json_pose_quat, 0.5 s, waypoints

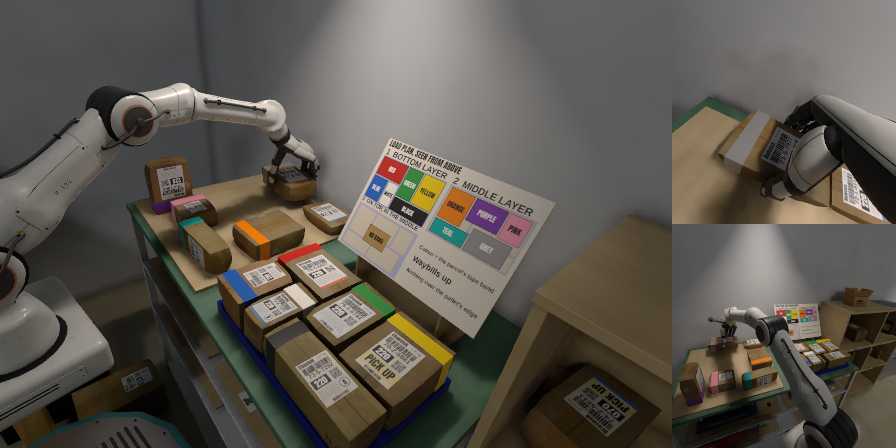R 902 145 95, 3 24 -97, 98 -18 -1, 107, tips 22 0 177, 30 128 178, 6 128 178, -18 128 173, -39 131 154. Base. Camera 67 -735 625, 68 53 -51, 65 -76 8
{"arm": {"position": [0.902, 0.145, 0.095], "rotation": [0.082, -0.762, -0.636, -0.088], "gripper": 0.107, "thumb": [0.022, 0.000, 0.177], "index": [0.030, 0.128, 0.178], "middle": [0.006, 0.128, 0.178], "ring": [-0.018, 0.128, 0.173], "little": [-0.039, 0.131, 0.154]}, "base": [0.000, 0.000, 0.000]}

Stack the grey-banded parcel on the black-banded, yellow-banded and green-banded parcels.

{"arm": {"position": [0.796, 0.011, 0.167], "rotation": [0.079, -0.762, -0.637, -0.087], "gripper": 0.092, "thumb": [0.020, 0.022, 0.178], "index": [0.030, 0.117, 0.178], "middle": [0.006, 0.125, 0.178], "ring": [-0.018, 0.124, 0.173], "little": [-0.039, 0.129, 0.154]}}
